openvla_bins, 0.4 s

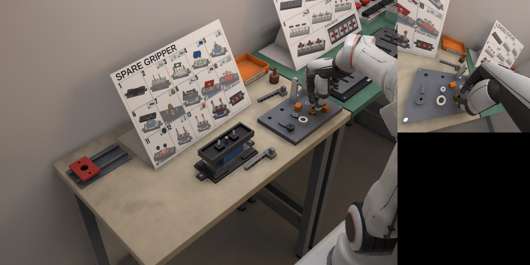R 365 -95 1395, 3 75 67, -20 -65 73, 7, tips 21 46 177, 22 86 178, 9 62 105, -14 57 94, -30 56 84. Base. Camera 942, -4 -74 -67

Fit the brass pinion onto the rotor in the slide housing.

127 134 136 130 129 127 13 128 128 128 128 128 128 128 128 128 128 128 128 128 128 128 128 128 128
